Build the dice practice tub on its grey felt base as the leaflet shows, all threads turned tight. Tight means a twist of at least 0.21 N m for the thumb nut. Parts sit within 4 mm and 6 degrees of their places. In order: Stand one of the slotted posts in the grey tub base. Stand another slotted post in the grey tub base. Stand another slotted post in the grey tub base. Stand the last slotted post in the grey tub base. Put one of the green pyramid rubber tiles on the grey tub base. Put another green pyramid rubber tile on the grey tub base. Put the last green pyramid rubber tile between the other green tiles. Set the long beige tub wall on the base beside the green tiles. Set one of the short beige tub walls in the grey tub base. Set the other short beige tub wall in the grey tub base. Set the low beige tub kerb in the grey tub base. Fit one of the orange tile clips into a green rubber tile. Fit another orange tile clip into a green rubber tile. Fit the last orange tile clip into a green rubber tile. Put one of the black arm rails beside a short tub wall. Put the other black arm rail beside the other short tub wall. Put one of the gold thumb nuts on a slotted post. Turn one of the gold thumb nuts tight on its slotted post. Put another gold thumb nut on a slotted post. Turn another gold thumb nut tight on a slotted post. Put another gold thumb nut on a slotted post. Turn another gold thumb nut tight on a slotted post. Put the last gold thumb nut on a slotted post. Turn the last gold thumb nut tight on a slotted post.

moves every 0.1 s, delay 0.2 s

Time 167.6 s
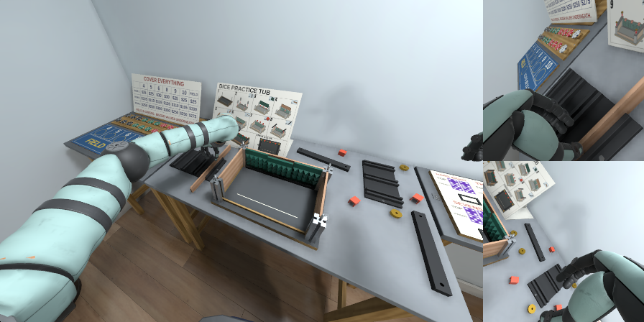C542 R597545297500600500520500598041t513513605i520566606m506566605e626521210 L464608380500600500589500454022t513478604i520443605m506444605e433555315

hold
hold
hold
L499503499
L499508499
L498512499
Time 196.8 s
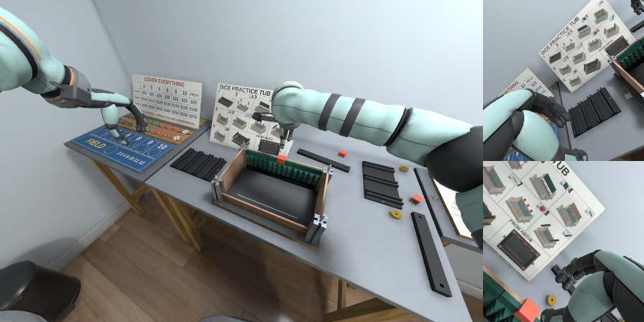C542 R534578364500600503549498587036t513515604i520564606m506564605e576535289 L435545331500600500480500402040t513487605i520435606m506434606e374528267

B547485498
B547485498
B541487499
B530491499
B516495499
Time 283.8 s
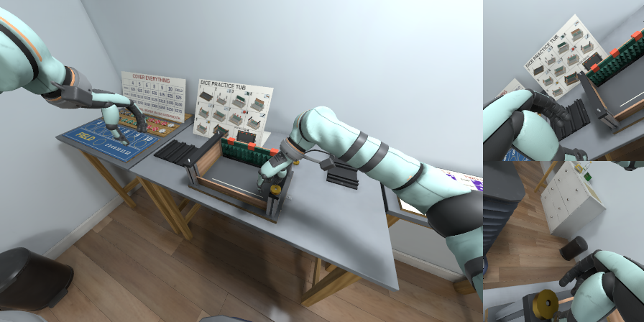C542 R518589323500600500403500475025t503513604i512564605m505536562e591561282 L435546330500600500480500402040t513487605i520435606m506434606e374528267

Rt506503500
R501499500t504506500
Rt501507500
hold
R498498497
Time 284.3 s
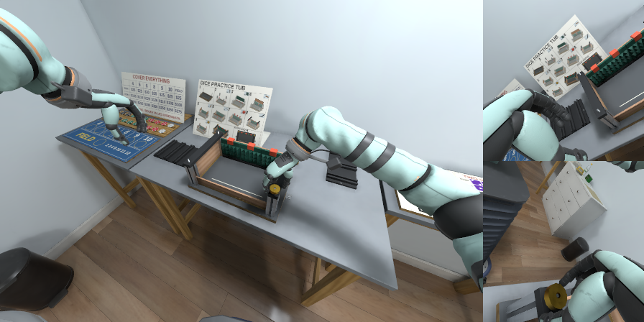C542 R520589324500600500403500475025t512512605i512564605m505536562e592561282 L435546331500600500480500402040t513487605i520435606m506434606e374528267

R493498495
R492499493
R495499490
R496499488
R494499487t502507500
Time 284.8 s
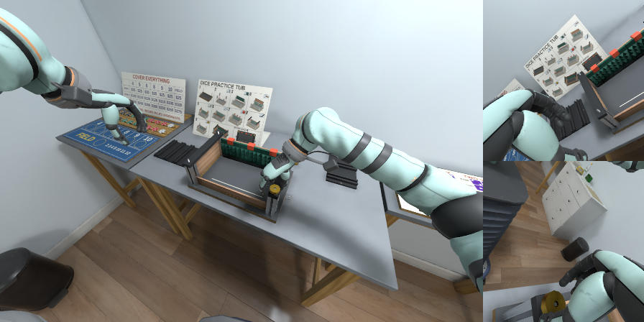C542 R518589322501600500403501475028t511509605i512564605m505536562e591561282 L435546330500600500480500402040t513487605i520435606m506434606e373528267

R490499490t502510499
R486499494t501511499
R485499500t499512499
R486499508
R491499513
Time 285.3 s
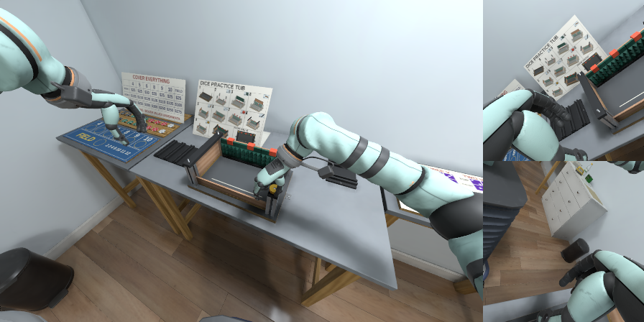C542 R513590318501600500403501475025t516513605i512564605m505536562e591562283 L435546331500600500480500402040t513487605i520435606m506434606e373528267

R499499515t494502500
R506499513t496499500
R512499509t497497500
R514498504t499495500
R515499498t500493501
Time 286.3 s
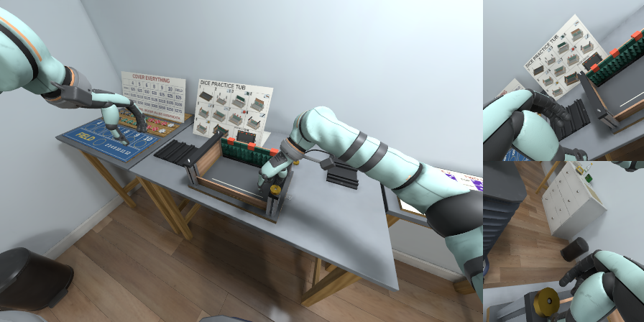C542 R517590323500600500403500475024t504514603i512564605m505536562e590561283 L435546330500600500480500402040t513487605i520435606m506434606e374528266

R494498486t509504501
R490498490t505505500
R487499496t502505500
R487500501t497504500
R488499507t495504500
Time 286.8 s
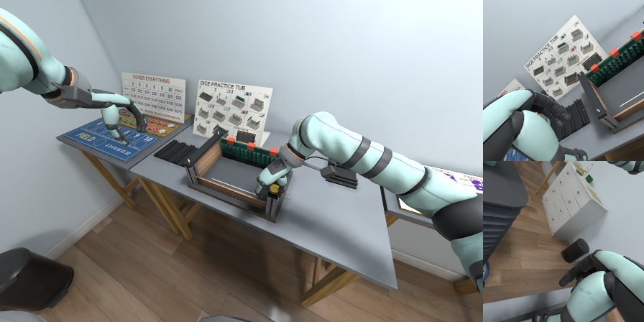C542 R514590318501600500403501475026t519512605i512564605m505536562e591562283 L435546331500600500480500402040t513487605i520435606m506434606e373528267

R492498512
R499499515t491501500
R506500516t490498500
R513500512t489495500
R516500505t492492500
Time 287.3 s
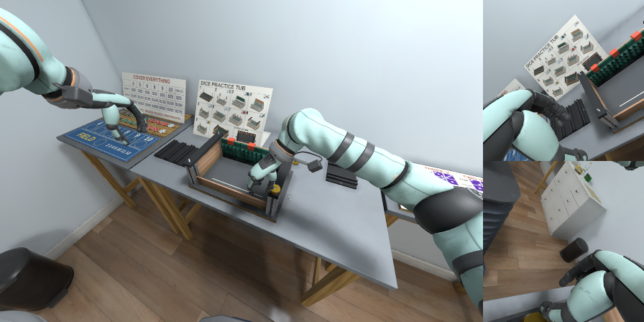C542 R510589324501600500403501475017t517521604i512564605m505536562e586561286 L435546331500600500480500402040t513487605i520435606m506434606e374529268

R516499498t496492500
R513498493t499494500
R509498490t502496500
R508499492t505497501
R511499497t506500501
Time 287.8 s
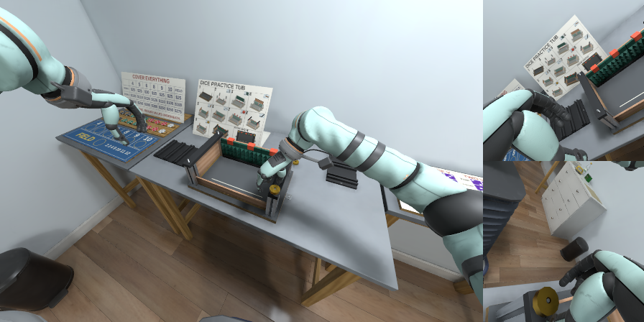C542 R517590323500600500403500475026t505512604i512564605m505536562e590561283 L435546330500600500480500402040t513487605i520435606m506434606e373528267

R510499500t506502501
R506498500t503503500
Rt502503500
hold
R500499499
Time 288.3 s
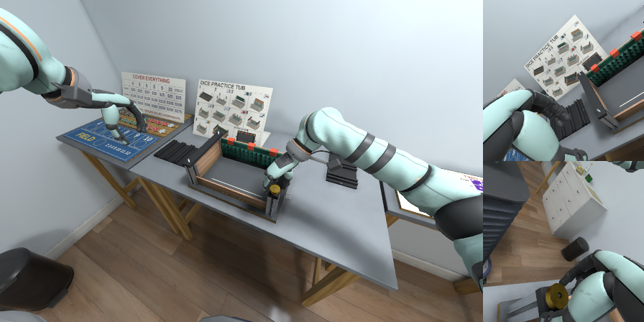C542 R521590323500600500403500475025t512513605i512564605m505536562e592561282 L435546330500600500480500402040t513487605i520435606m506434606e373528267

R500498499
R500497499
R500497499500509500500
R500497499500526500500
R501498498501528500500
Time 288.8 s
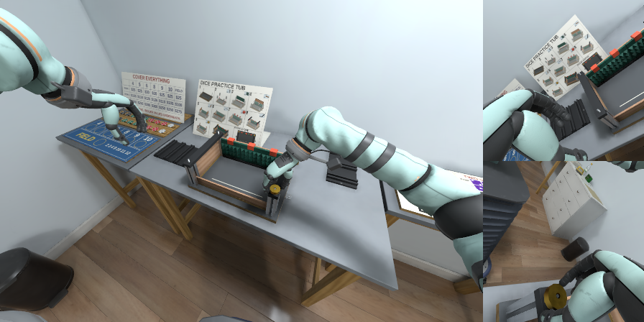C542 R520589323501600500402501481024t513514605i512564605m505536562e593561281 L435546330500600500480500402040t513487605i520435606m506434606e373528267

R501498498501514501500
hold
hold
Rt500505500i500494500
hold
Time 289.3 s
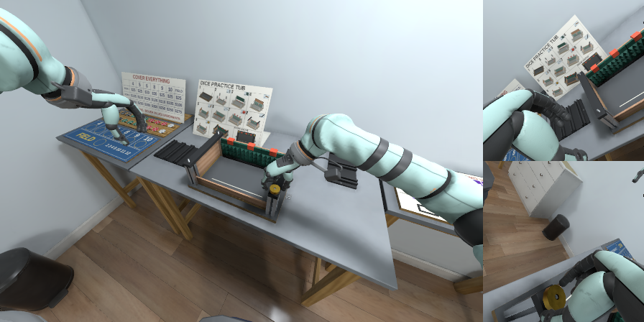C542 R520589324500600500400500506024t513514605i512564605m505536562e598561279 L435546331500600500480500402040t513487605i520435606m506434606e373528267

R501499498500500500500t500505500i500494500
Rt500505500i500494500
Rt500502500i500494500
Ri500497499
Rt501513497i502486496m500500499
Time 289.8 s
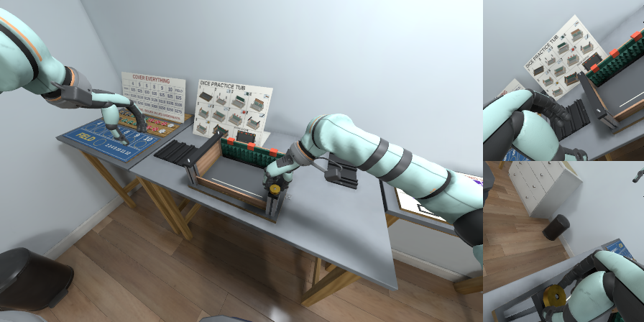C542 R520589323500600500400500506016t512519605i512558606m505536562e598561279 L435546330500600500480500402040t513487605i520435606m506434606e373528267

Rt503526491i505476490m500500497
Rt504534486i506469485
Rm500500497
R501498497500504500500t507531487i498470485m500500497
R503498499500512500500t509531487
R504498501500518500500m500500497
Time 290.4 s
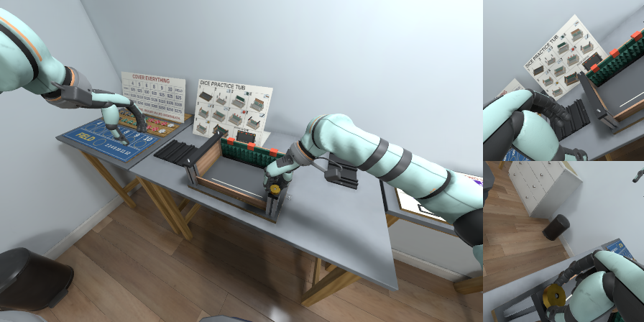C542 R520589323500600500400500507012t509521604i515555605m505536559e598561278 L435546330500600500480500402040t513487605i520435606m506434606e373528267

R504498500500520500500
R503498500500515500500
R503498499501507500500m500500498
R503498499
R503498499500501500500
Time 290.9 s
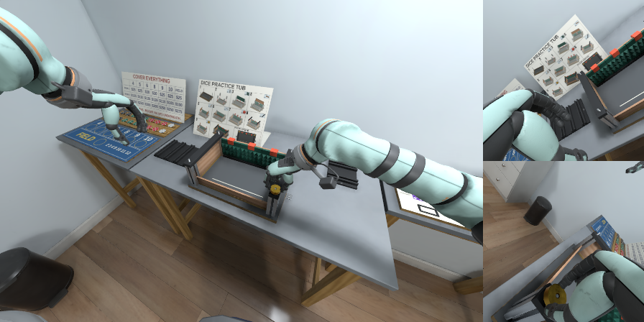C542 R521589324500600500406500533012t512522604i513557605m505536556e602559276 L435546331500600500480500402040t513487605i520435606m506434606e374528267

Rt506530487m500501499
R503498499500505500500
R503498499500512500500
R503498499500518500500
R503498498501520500500
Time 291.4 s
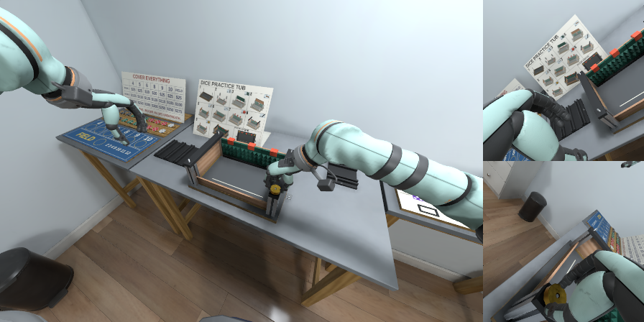C542 R521589323500600500408500539012t513522604i513557605m505537554e603559276 L435546330500600500480500402040t513487605i520435606m506434606e374528267

R503498498501520500500
R503498498500519500500
R503498498500515500500
hold
hold
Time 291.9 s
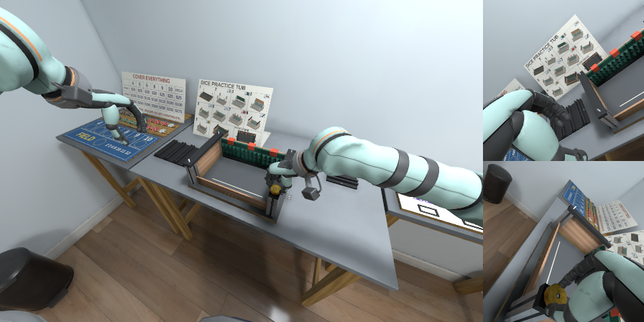C542 R521589323500600500427500568012t512523604i513557606m505537553e604556275 L435546330500600500480500402040t513487605i520435606m506434606e374528267

R503498498500501499500
hold
R503498499500501500500
R503498498500505500500
R503498498500513500500e497500502
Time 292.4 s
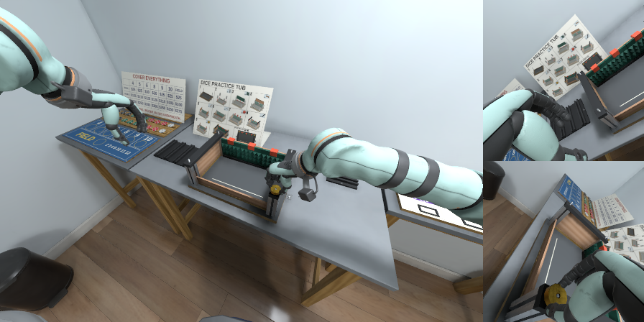C542 R521589323500600500429500571012t511523604i513557606m505537553e604555275 L435546330500600500480500402040t513487605i520435606m506434606e374528267

R503498498500518500500
R502498497500520500500
R502498497500520499500
R503498497500520499500t509529487m500501499
R503498498501516500500
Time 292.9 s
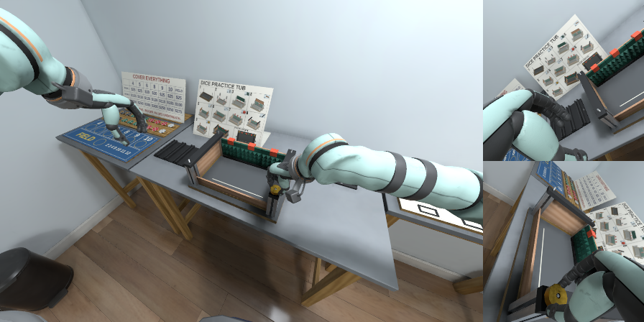C542 R521589323500600500453500588012t509523604i513558606m505537553e602552277 L435546330500600500480500402040t513487605i520435606m506434606e374528267

hold
Rt511529487
hold
hold
R503498497499510499500t512529487
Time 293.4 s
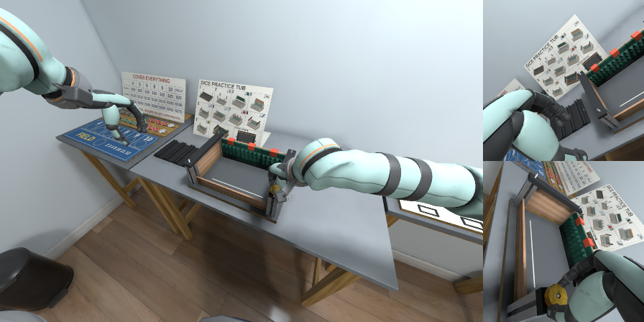C542 R521589323500600501465499594012t509523604i514558606m505538553e601551278 L435546330500600500480500402040t513487605i520435606m506434606e374528267

R503498497499517499500
R502498497500512500500
hold
hold
hold
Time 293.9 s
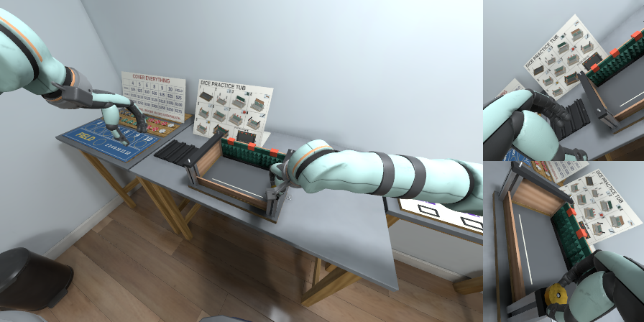C542 R521589323500600500480500598012t510523604i514558606m505538553e599548279 L435546330500600500480500402040t513487605i520435606m506434606e374528267

R502498497500510499500t512529487
R502498497500516500500
R502498497500512500500
hold
hold
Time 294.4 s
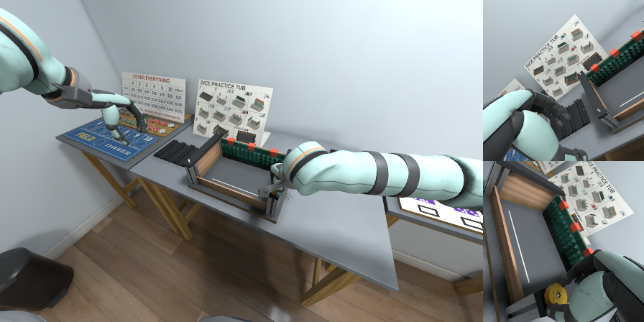C542 R521589323500600501492499600012t510523604i514558606m505538553e596546281 L435546330500600500480500402040t513487605i520435606m506434606e374528267

R502499497500510500500t514529487i505467484
R502499496500517500500
R501498496499512500500
R500498496499505500500
R498498497
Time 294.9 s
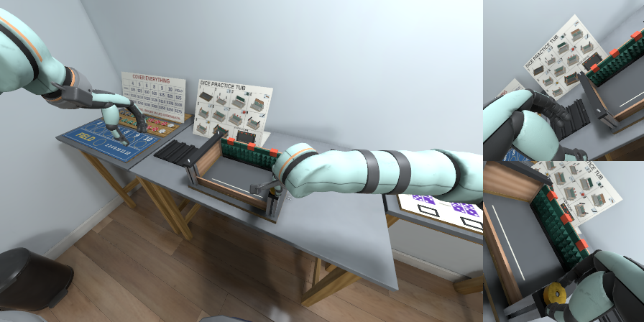C542 R521589323500600501508499600012t512523604i512558605m505538553e593543283 L435546330500600500480500402040t513487605i520435606m506434606e373528267

hold
R497498497500502500500
R497498497500509500500t510528488i506468486
R497498497500515500500
R497498497500511500500
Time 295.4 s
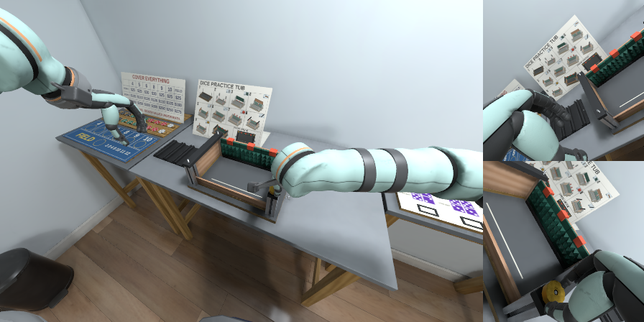C542 R521589323501600500515499599012t513524604i512557605m505538553e590541284 L435546330500600500480500402040t513487605i520435606m506434606e373528267

Rt512528488i506467485
hold
hold
R500498498500500500500
hold
